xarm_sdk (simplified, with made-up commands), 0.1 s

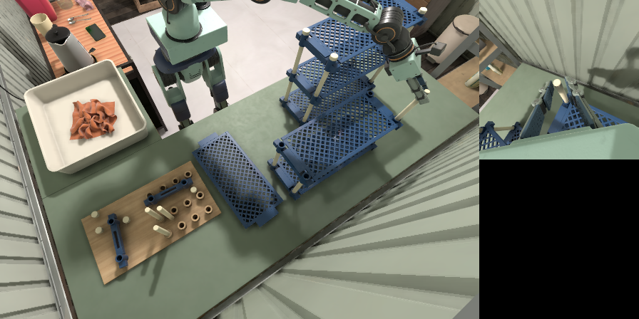R 778 484 1142, 59 49 -65, 63 -77 0, 30. Base. Camera 887 -286 1738, -34 23 -91, 53 84 1
arm.set_servo_cartesian([778.3, 484.3, 1141.9, -179.6, -49.7, 39.0])
arm.set_gripper_position(187)
base.move(0.0, 0.0, 0.0)

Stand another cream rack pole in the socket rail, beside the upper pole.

arm.set_servo_cartesian([778.3, 484.3, 1152.8, -179.6, -49.7, 39.0])
